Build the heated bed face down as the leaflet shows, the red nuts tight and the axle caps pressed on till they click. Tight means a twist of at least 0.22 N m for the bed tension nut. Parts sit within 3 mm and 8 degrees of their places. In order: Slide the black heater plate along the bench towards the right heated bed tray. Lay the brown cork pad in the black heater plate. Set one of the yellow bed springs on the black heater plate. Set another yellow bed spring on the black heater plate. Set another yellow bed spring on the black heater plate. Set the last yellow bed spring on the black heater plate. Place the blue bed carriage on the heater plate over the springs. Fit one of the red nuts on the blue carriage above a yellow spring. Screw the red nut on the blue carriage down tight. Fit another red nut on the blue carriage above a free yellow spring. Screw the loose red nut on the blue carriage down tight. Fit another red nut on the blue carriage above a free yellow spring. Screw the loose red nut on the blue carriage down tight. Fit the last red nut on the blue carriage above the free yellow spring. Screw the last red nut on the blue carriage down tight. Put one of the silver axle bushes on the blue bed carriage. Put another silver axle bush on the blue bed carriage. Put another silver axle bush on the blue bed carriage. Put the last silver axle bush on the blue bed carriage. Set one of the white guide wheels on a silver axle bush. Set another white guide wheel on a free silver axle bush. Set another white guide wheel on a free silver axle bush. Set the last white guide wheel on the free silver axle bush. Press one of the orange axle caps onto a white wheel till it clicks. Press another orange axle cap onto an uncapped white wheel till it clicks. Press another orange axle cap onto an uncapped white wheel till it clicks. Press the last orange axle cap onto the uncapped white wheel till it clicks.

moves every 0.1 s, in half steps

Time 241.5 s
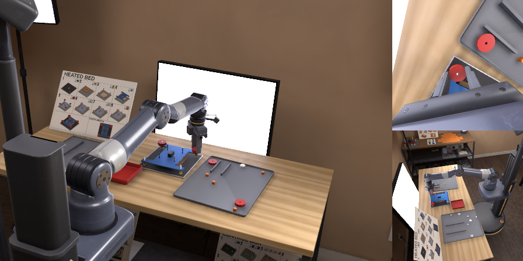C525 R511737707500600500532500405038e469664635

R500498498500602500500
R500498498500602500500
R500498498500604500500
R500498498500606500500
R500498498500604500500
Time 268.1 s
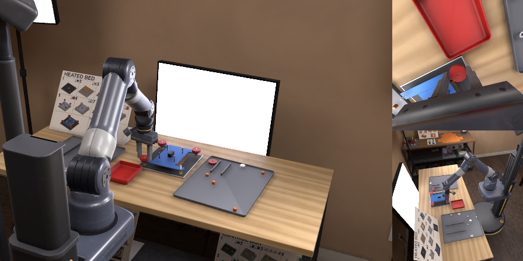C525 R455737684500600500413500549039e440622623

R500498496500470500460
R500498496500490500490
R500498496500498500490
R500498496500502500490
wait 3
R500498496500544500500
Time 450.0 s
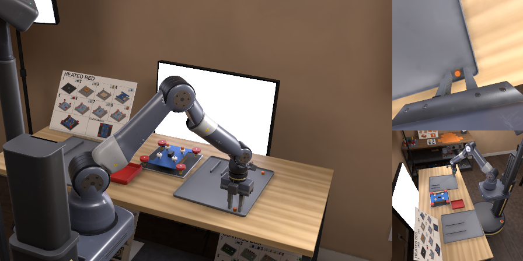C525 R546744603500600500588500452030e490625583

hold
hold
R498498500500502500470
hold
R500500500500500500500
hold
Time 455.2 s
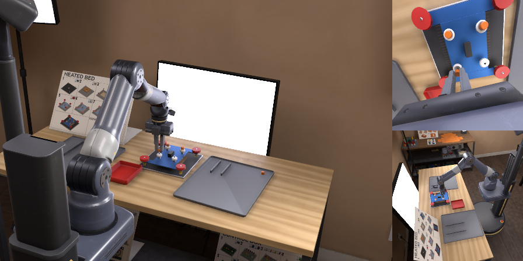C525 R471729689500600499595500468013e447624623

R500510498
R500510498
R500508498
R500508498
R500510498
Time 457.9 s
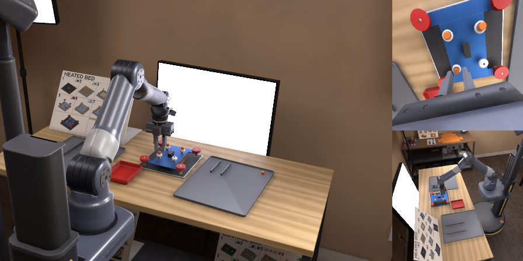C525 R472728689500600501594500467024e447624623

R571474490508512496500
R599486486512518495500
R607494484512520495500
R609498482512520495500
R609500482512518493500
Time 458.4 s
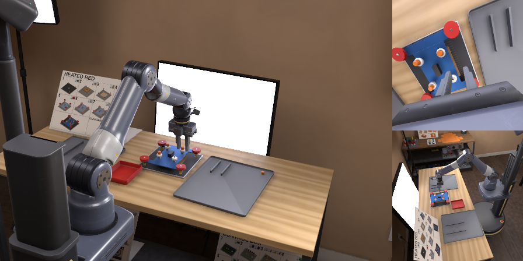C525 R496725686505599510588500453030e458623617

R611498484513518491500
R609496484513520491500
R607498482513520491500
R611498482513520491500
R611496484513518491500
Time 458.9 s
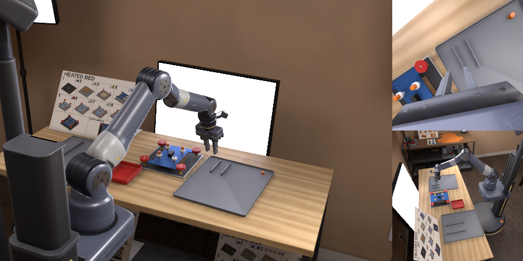C525 R530725681517597520577500436030e470628613

R609496482511518491500
R609496482511520489500
R609498482511520489500
R611498482511518489500
R609496482511518489500
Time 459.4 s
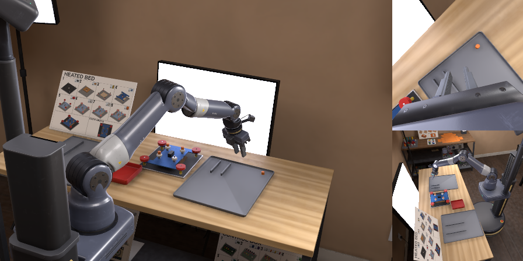C525 R560725676529592525565500424030e483637611

R609500480509520488500
R603506482509518488500
R583522487507514488500
R553542491504510492500
R524548495502506496500
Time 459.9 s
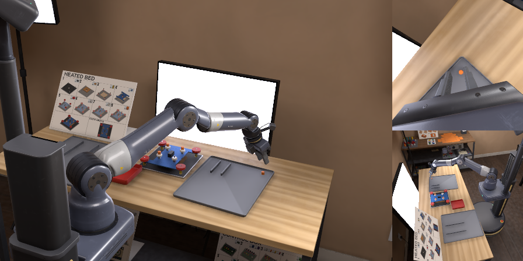C525 R582732673540588525554500416030e493653610

R508534496
R500518498
R498506500
hold
hold
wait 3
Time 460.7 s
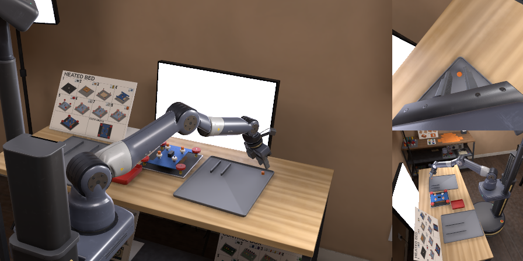C525 R583735673540588525553500415030e494657610

R496498500
hold
hold
hold
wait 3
R500516498
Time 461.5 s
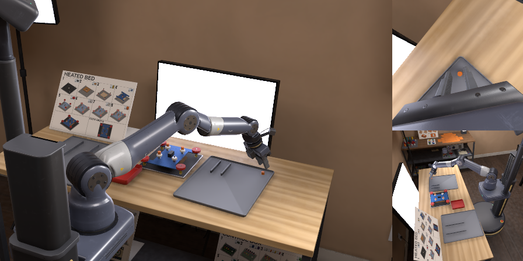C525 R582736673540588525553500415030e494657610

R500534498
R500534498
R500522498502500498500
R498512498
R498506498
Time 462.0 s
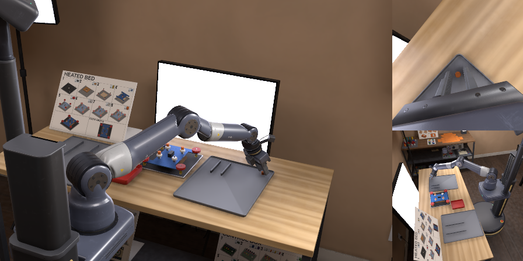C525 R583743673541587526553500415030e495661611

hold
R498498500500500500470
hold
hold
hold
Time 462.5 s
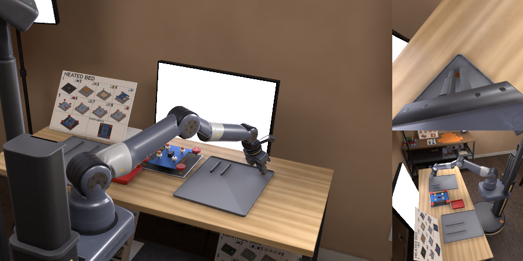C525 R583743673541588526553500415013e495661611

hold
hold
R498494498
R498476498
R498452498
R490424499500498500500
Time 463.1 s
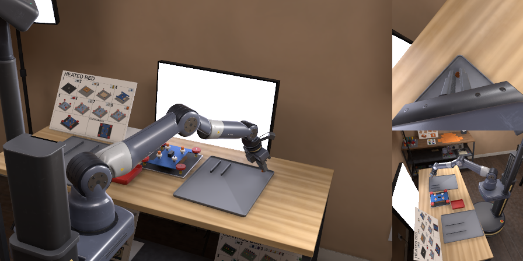C525 R582740673541588526553500415013e494658610

R476408503500494500500
R442426505500488500500
R411456509500482500500
R393480510498478500500
R389494512498478502500
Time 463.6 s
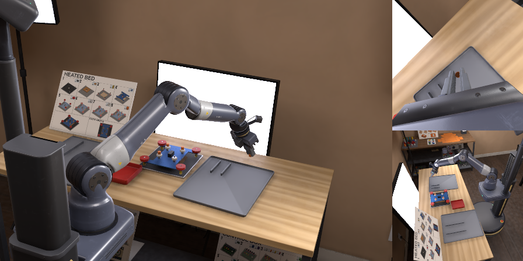C525 R565723675538587531564499423013e484636608

R389498510500478502500
R389498510500476500500
R387498509500476500500
R387498511500476502500
R389498510500478502500
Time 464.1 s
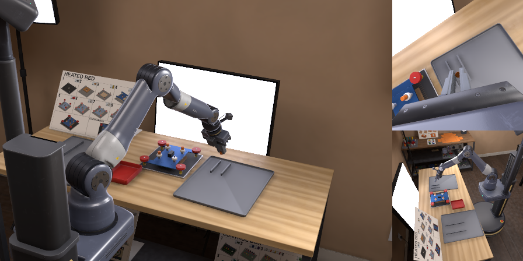C525 R535723678530587538579499439013e470621607

R387498509500478502500
R387500509500476500500
R389500510500476500500
R391498510500478502500
R393498510500478502500
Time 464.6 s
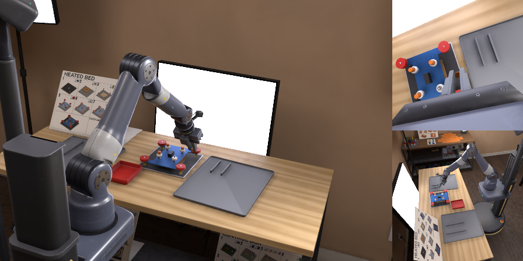C525 R504723682521588543590499457013e457613606

R407502507500480500500
R426506506500484500500
R458512504
R484518499500496502500
R496512498
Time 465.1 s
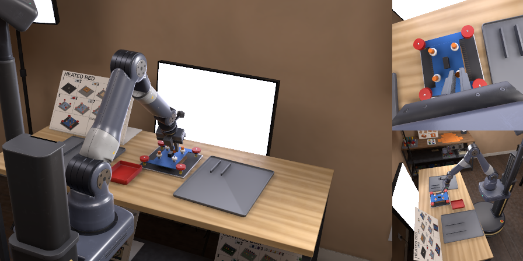C525 R488725683516588545595499468013e451612607

hold
hold
hold
hold
R502500500
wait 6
R500500498
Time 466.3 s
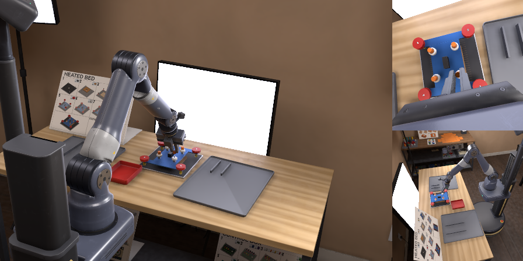C525 R488726684515588545595500469013e452612607

R500506498
R500510498
R500510498
R500508498
R500510498
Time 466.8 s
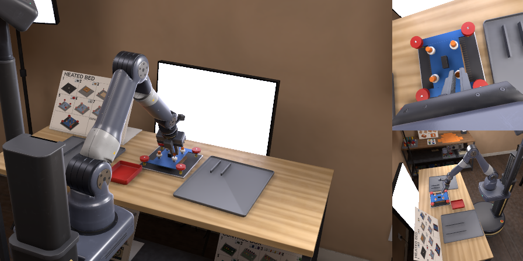C525 R488729683515588545595500468013e452613609

R500510498
R500508498
R498508498
R498508498
R498510498
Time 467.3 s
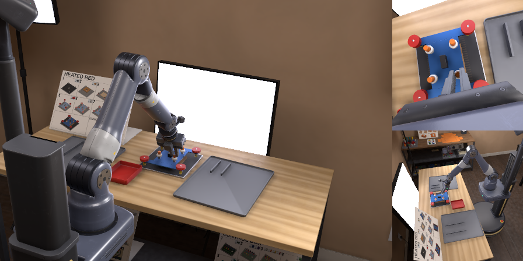C525 R488731683515588546595500468013e453614610

R500512498500500500500
R500512498
R500500498
hold
hold
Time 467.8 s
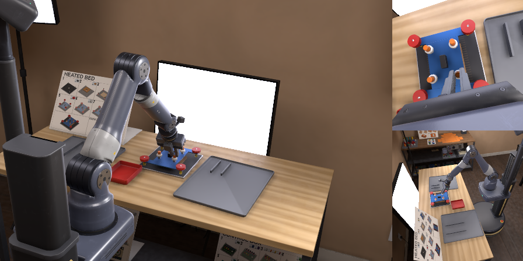C525 R488731683516588546595500468013e453614610

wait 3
R500498498
R500496498
hold
hold
R500496498500500500515
R500496498500500500511
hold
hold
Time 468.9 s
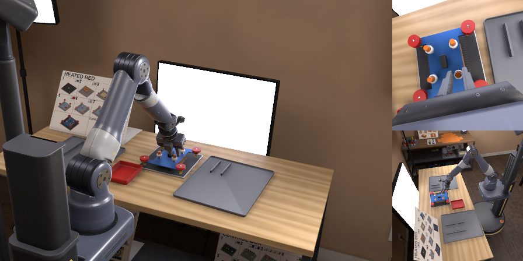C525 R488731683516588545595500469024e453614610

R498488498
R498468498
R498442496
R497416490498502502500
R492412471490504503536
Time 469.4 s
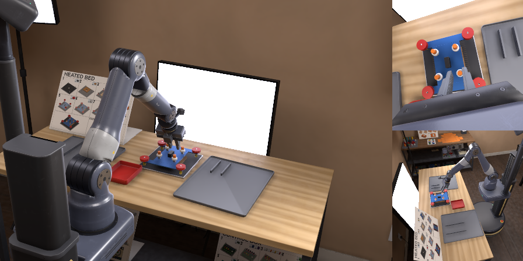C525 R487719683515588545595500468024e449608603

R481424447480506507500
R474442430471510510500
R470456422469512512500
R470464422469512512500
R470466422467510514500
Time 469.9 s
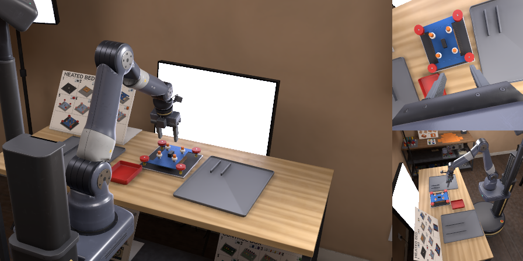C525 R481703665510597522591500460060e442600590

R472468428469510514500
R476472438475508513500
R481480455483506509500
R488488469488504505500
R495492484492502504500
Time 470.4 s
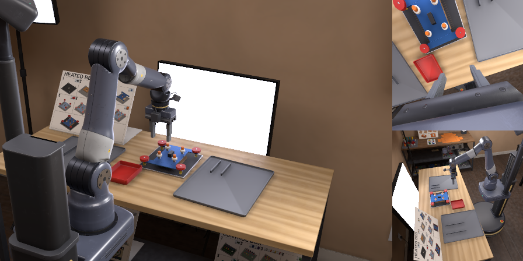C525 R475697651501600502588500453060e439597584

R498496494
hold
hold
hold
R500500498
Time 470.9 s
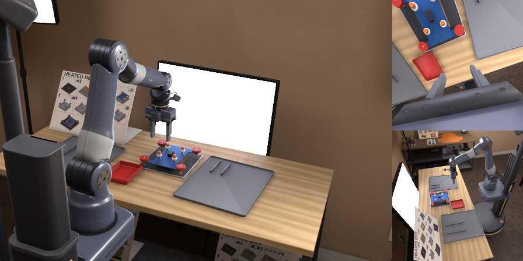C525 R474696650501600500588500453060e439597584

hold
hold
hold
hold
hold
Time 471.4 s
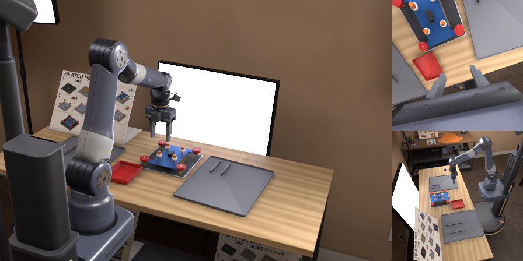C525 R474696650500600500588500453060e439597584

done
